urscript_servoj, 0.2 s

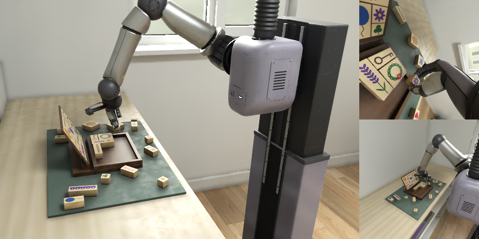R joints 129 15 -6 104 119 51 -53, 397 -348 76, -26 3 -97, -10 -100 -1, 21, tips 13 22 105, 20 56 105, 5 56 105, -8 35 49. Torso joints 739. Base. Camera 702 812 580, -41 -84 -37, -90 43 3
servoj([2.2440, 0.2615, -0.1110, 1.8152, 2.0750, 0.8911, -0.9283])
rq_move(188)
set_thumb([0.013, 0.022, 0.105])
set_index([0.020, 0.056, 0.105])
set_middle([0.005, 0.056, 0.105])
set_ring([-0.008, 0.035, 0.049])
set_torso([0.739])
set_base([0.000, 0.000, 0.0000])

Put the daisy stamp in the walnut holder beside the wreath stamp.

servoj([2.2294, 0.2486, -0.1105, 1.8144, 2.0556, 0.8753, -0.9194])
rq_move(234)
set_thumb([0.013, 0.030, 0.103])
set_index([0.019, 0.052, 0.105])
set_middle([0.005, 0.052, 0.104])
set_base([0.000, 0.000, -0.0001])
